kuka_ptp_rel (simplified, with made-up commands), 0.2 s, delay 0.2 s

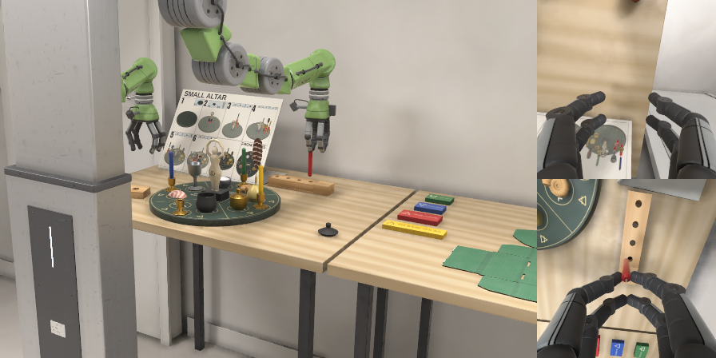R joints 4 35 30 33 138 121 124, 659 -239 143, 0 0 -100, 98 17 0, 7, tips 18 -11 146, 18 12 146, -18 6 144, -18 -6 144. L joints 18 2 53 45 43 -124 -61, 538 340 96, -1 0 -100, -6 100 0, 60, tips 19 38 147, 18 -38 147, -18 -38 147, -18 38 147. Torso joints 784. Base. Camera -1054 -1050 563, 84 48 -27, 50 -87 1

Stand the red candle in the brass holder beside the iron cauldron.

R: PTP_REL {A1 -0.06, A2 2.86, A3 -2.90, A4 -1.61, A5 1.09, A6 -1.94, A7 1.18}
R: GRIP(0.0)
L: PTP_REL {A1 -0.27, A2 2.07, A3 -1.62, A4 -1.39, A5 -0.65, A6 0.88, A7 -0.28}
L: GRIP(59.5)
SET_base({forward -51.3, left 2.1, turn_left -0.28})
